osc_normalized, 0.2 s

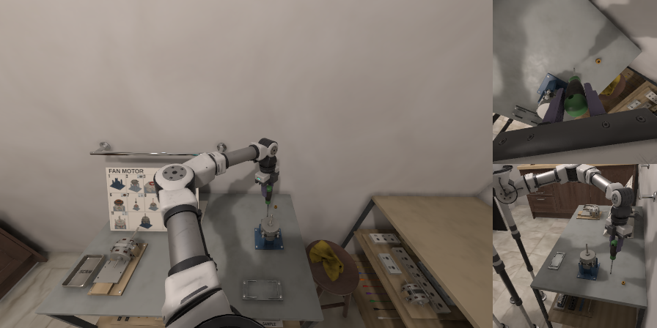R 755 -239 171, -9 -5 -99, 54 -84 -1, 34. Base. Camera 255 -20 713, 79 -19 -58, -23 -97 0

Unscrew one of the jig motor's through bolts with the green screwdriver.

[-0.080, -0.043, 0.151, 0.031, -0.073, -0.232, 0.57, 0.000, 0.000, 0.000]
